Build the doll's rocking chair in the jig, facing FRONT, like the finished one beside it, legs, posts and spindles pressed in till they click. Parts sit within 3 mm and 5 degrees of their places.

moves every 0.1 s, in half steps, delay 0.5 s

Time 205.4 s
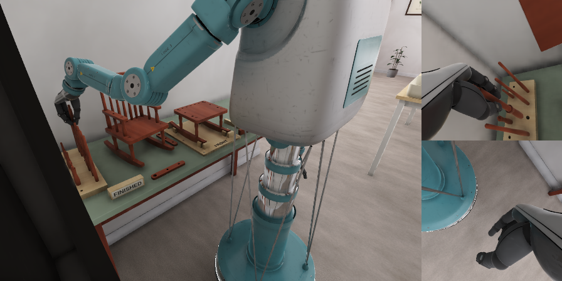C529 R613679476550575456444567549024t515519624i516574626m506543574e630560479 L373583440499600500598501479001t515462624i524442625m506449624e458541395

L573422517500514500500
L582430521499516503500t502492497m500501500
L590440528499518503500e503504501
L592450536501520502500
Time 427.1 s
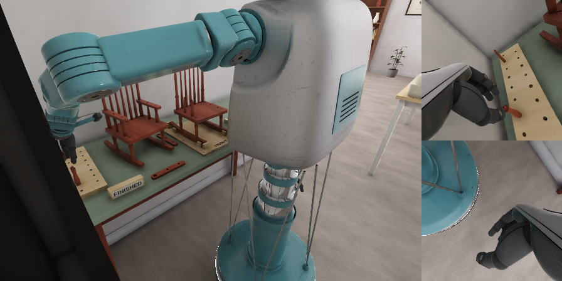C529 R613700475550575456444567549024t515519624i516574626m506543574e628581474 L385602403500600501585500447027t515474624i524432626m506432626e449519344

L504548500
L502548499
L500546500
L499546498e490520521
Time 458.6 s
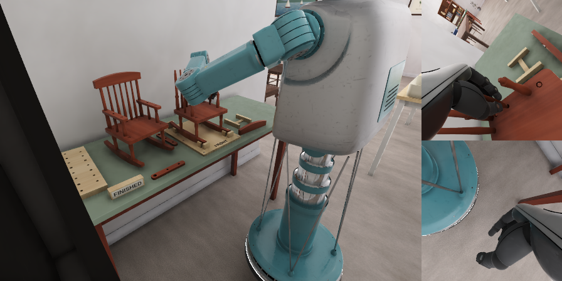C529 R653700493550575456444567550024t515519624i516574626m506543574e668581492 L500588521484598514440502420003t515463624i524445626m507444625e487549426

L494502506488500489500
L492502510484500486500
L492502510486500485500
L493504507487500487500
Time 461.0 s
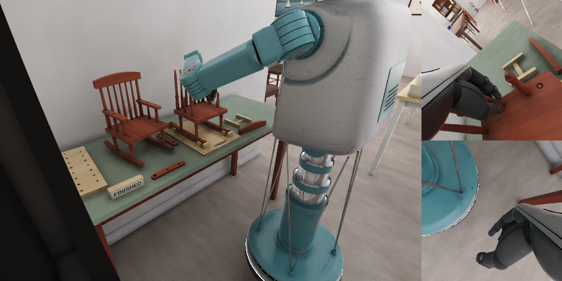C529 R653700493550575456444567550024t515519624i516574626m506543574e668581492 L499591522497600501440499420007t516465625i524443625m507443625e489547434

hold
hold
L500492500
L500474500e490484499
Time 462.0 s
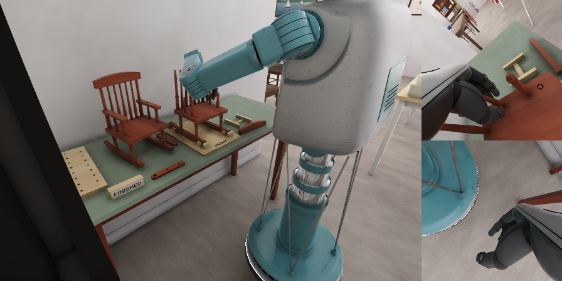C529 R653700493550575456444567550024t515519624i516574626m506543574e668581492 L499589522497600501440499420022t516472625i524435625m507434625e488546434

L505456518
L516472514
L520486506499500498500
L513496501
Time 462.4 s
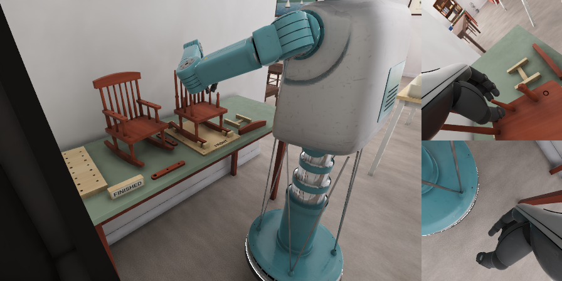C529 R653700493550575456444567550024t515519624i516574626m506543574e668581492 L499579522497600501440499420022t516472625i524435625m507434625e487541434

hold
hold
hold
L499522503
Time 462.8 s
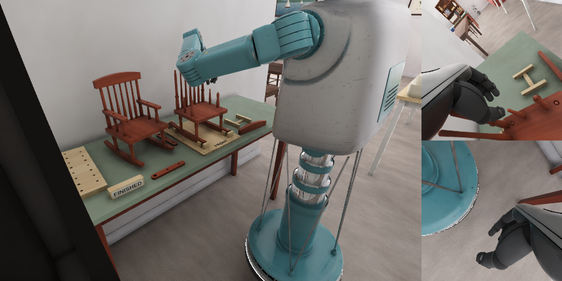C529 R653700493550575456444567550024t515519624i516574626m506543574e668581492 L501570526499600500440500420022t516472625i524435625m507434625e487537439

L499542506
L499538506
L499520503
L501512502
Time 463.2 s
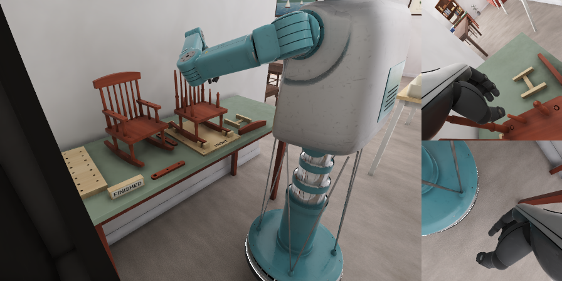C529 R653700493550575456444567550024t515519624i516574626m506543574e668581492 L502569526500600500440500420022t516472625i524435625m507434625e487537439

L500512500
L502514499499500498500t499501500
L502518496
L502520496
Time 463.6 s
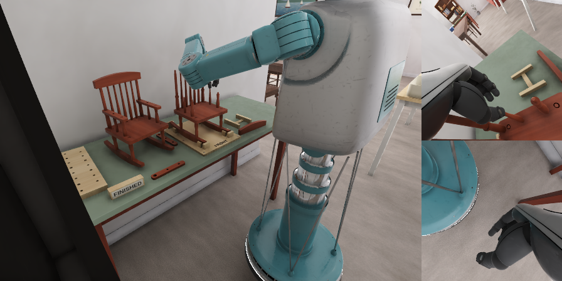C529 R653700493550575456444567550024t515519624i516574626m506543574e668581492 L502575527500600500440500420022t516472625i524435625m507434625e488540439

L500522496t501503500
L501526497t502504501
L501528497t502505501
L500528496t502506502
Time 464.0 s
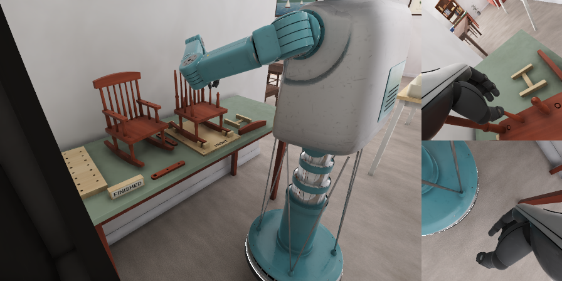C529 R653700493550575456444567550024t515519624i516574626m506543574e668581492 L502576527500600500440500420020t514470624i524435625m507434625e489540440

Lt503507502
Lt503508503
Lt503509503
Lt503510503
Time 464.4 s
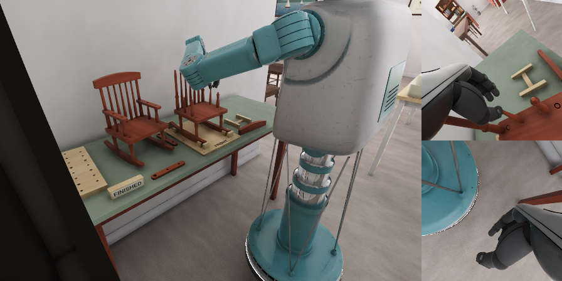C529 R653700493550575456444566550024t515519624i516574626m506543574e668581492 L503577527500600501440500420018t514468623i524435625m507434625e489541439

L500528496t503511503
L500532496
Lt503511503
Lt504512503
hold
L498534494t504512503
Lt503513502
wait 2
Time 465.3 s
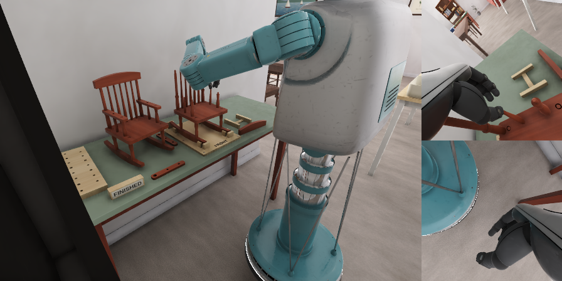C529 R653700493549575456444566550024t515519624i516574626m506543574e668581492 L503576527500600501440501420019t514469624i524435625m507434625e489541440

L497534495t500510502
L498530494t500506501
L498532494t499505501
L497532495t499503501
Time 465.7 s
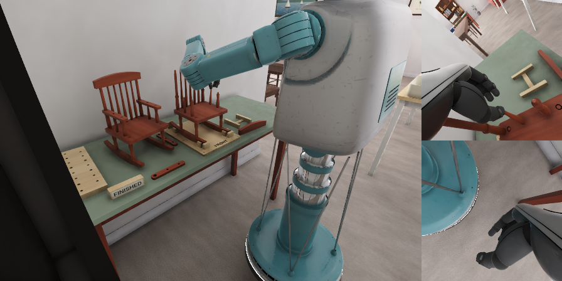C529 R653700493550575456444566550024t515519624i516574626m506543574e668581492 L503576527499600501440500420021t516470624i524435625m507434625e489541440

Lt499502501
Lt499501501
Lt499501501
Lt499501501
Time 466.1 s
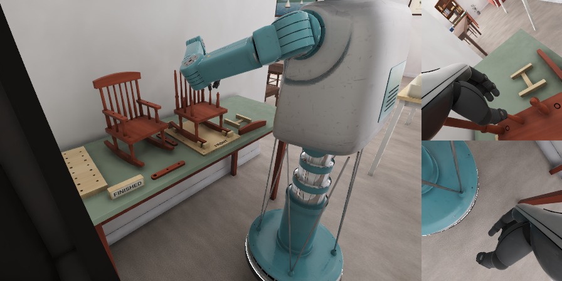C529 R653700493550575456444566550024t515519624i516574626m506543574e668581492 L503577527499600500440500420028t517477625i524435625m507434625e489541440

Lt500501500
L498524497t500501500
L498518497
L500508496t501502501
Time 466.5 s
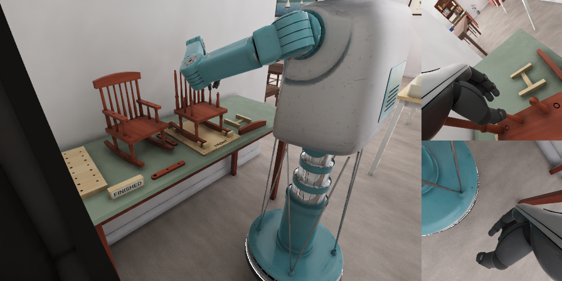C529 R653700493550575456444566550024t515519624i516574626m506543574e668581492 L503577527499600500440500420026t516476625i524435625m507434625e489541440

L500496496
L499482498
L500468500
L500474500t500498499
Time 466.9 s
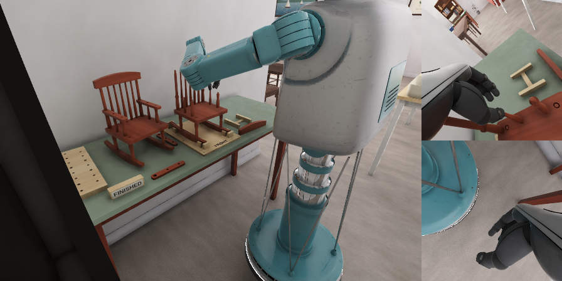C529 R653700493550575456444566550024t515519624i516574626m506543574e668581492 L503577527499600500440499420023t514472624i524435625m507434625e489541440

hold
L500498500
Lt500499500
L500500500
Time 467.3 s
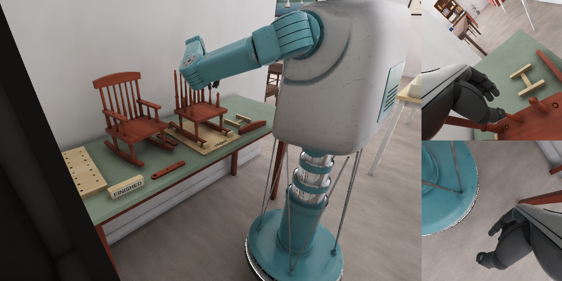C529 R653700493550575456444567550024t515519624i516574626m506543574e668581492 L502576526500600499440500420024t515474625i524435625m507434625e488540439

L496496486503498501500t500495500i500505500m500505500
L487484461504492500500t500495500e476500449
L480474432506484498500t500499500i500501500m500501500
L476470411507480500500t500495499i500502499m500502499
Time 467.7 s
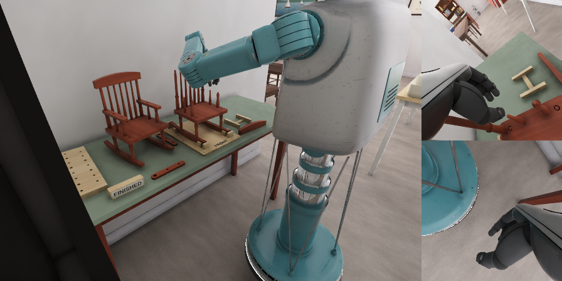C529 R653700493550575456444567550024t515519624i516574626m506543574e668581492 L503572526500600500440500420022t515472624i524435625m507434625e488539440

L479472402510478501500t500499500i500501500m500501500
L485480403510476501500t500494498i499504499m500503499
L486490412509474499500t501492498i499505499m499504499
L477498427512472500500t500501500i500499500m500500501
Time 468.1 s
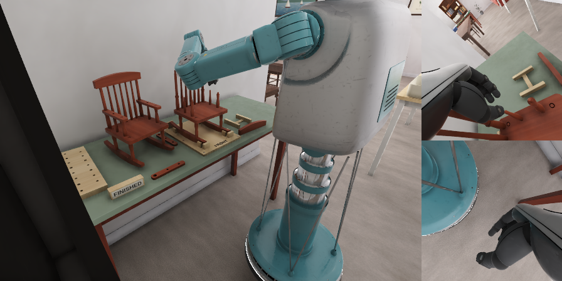C529 R653700493550575456444567550024t515519624i516574626m506543574e668581492 L501570521500600502444502417014t515468624i524439625m507439625e486539435

L465500439513468501500m500499501
L457502449512466504500i501497501
L454504458513466506500
L453510464513466506500
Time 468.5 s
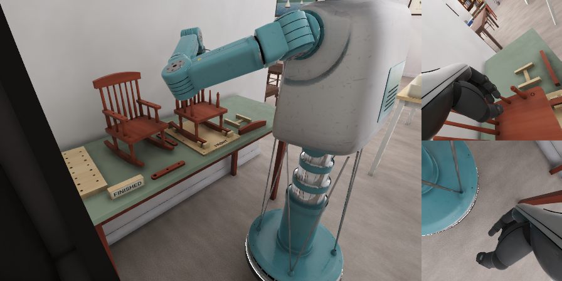C529 R653700493550575456444567550024t515519624i516574626m506543574e668581492 L497565501498600510458508409009t515464623i523441625m507440625e480540411

L449520469513466506500
L445532471512464507500
L441544479510464508500
L438558485511466510500
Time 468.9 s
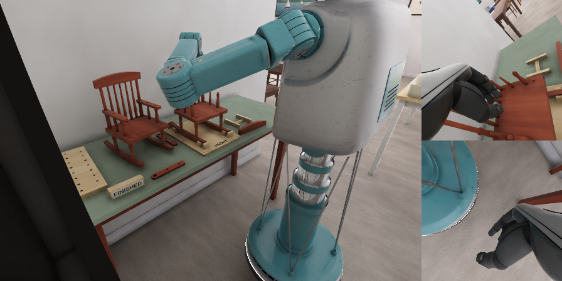C529 R653700493550575456444567550024t515519624i516574626m506543574e668581492 L489565489493598518481516403011t515466624i524440625m506440625e481538390

L437574491511466510500
L440586496509466511500
L445594500508470509500
L453598504508472509500
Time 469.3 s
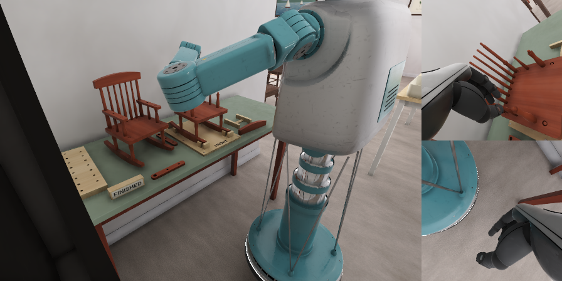C529 R653700493550575456444567550024t515519624i516574626m506543574e668581492 L477569483484596524505525403012t515466624i524440625m506440625e484535377

L460602509505474508500e541584530
L470606512504476509500e549584539
L478602514503480508500e553580542
L487588513503484505500
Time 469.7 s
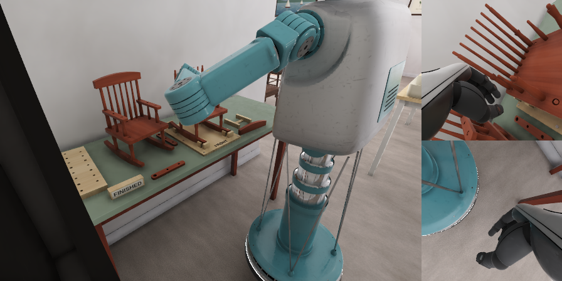C529 R653700493550575456444567550024t515519624i516574626m506543574e668581492 L464585482472592526526533409012t515466624i524440625m506440625e488542375

L492564510502490503500
L497532507
hold
L500500500
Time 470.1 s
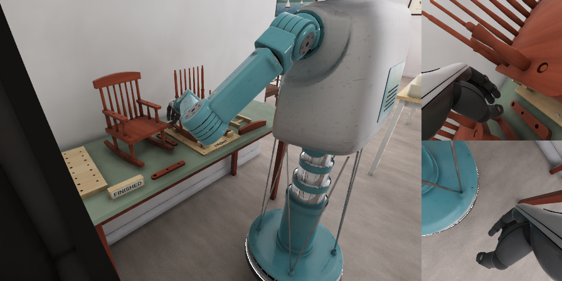C529 R653700493550575456444567550024t515519624i516574626m506543574e668581492 L456606484462590524539539417012t515466624i524440625m506440625e497559380

hold
L500502500
L500512500
L500524500
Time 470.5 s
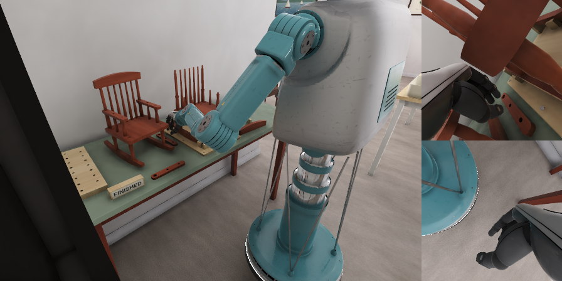C529 R653700493550575456444567550024t515519624i516574626m506543574e668581492 L454617485459588523543541419012t515466624i524440625m506440625e504569386

L498530501
L499532503500498500500
L501532502
L503530501
L500524500
L500516500
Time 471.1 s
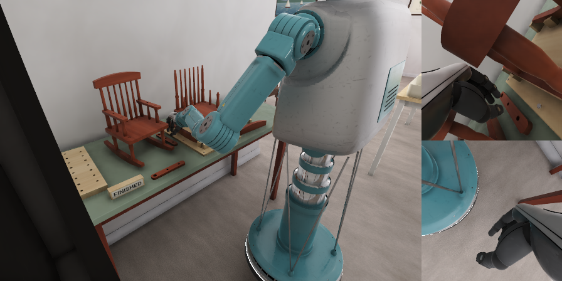C529 R653700493550575456444567550024t515519624i516574626m506543574e668581492 L454619485459588523543541419012t515466624i524440625m506440625e506570387

L500508500
L500508500t500501501
Lt500502501
L501506497
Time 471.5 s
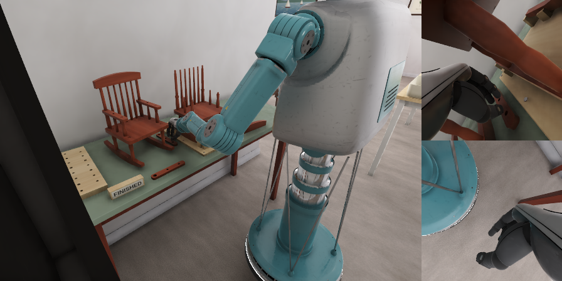C529 R653700493550575456444567550024t515519624i516574626m506543574e668581492 L454626486459588522544541420012t515466624i524440625m506440625e509573390

L511506483t501504501
L523506469t501505502
L532504460t501506502
L535504458498500501500t501508502
